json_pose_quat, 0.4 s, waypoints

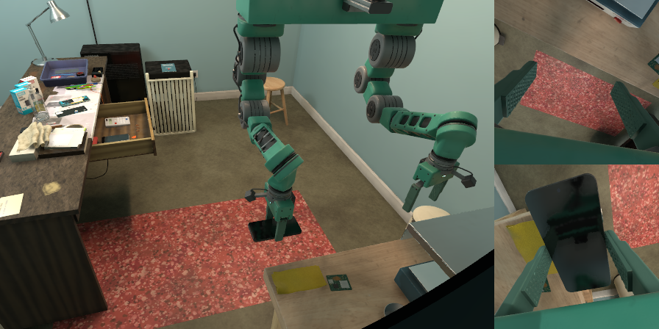R 370 -253 332, 0 -1 -100, -100 -6 1, 72. L 430 170 430, 0 0 -100, 26 -97 0, 104. Base. Camera 996 -509 1058, -78 20 -60, 21 98 5
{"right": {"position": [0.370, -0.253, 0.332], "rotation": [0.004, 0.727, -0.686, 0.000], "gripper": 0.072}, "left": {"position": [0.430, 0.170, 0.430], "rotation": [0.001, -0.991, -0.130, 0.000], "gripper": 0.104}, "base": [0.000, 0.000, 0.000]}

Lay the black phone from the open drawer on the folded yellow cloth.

{"right": {"position": [0.477, -0.205, 0.283], "rotation": [-0.002, 0.708, -0.706, 0.001], "gripper": 0.060}, "left": {"rotation": [0.001, -0.991, -0.130, 0.001]}}
